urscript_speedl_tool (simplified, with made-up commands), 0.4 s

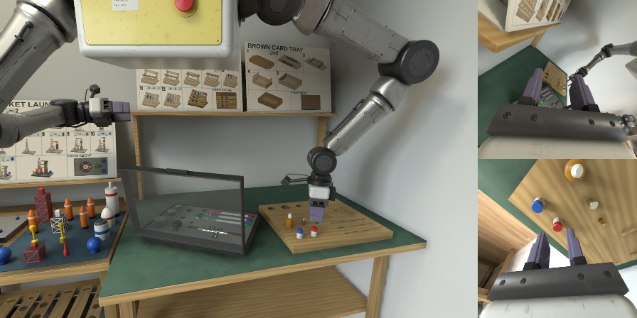R 243 327 689, 0 100 0, 25 0 97, 30. L -387 32 848, 91 0 40, 35 -50 -79, 47. Base. Camera 422, 0 22 98, 100 -2 0

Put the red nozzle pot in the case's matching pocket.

right: speedl(in_tool([0.001, 0.001, 0.046, 0.00, 0.00, 0.00]), a=5)
right: rq_move(174)
left: speedl(in_tool([0.000, 0.000, 0.000, 0.00, 0.00, 0.00]), a=5)
left: rq_move(128)
set_base([0.000, 0.000, 0.000])
